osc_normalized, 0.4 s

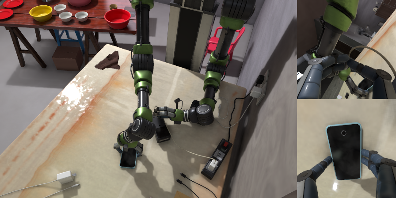R 663 -20 796, 1 1 -100, -32 95 1, 69, tips 0 -43 145, 12 43 146, -12 43 147. L 494 30 930, 44 -86 26, -20 -38 -90, 0, tips 0 10 129, 12 -3 131, -12 -10 131. Base. Camera 1028 233 1752, -57 -25 -78, -41 91 1

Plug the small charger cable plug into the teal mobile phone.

[0.000, 0.000, 0.000, 0.000, 0.000, 0.000, -0.44, 0.000, -0.119, 0.001, 0.000, 0.114, -0.002, 0.000, 0.115, -0.001, 0.000, 0.000, 0.000, 0.000, 0.000, 0.000, 1.00, 0.000, 0.000, 0.000, 0.000, 0.000, 0.000, 0.000, 0.000, 0.000, 0.000, 0.000, 0.000]
